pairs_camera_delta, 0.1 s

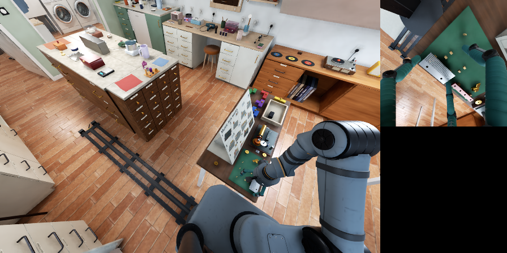R 365 328 749, 0 57 82, -82 -47 32, 120. Base. Camera 822, 0 -57 -82

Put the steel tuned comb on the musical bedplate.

position x=+0 y=+0 z=-1 grip=-17 | base forward=+0 left=+0 turn_left=+0.0
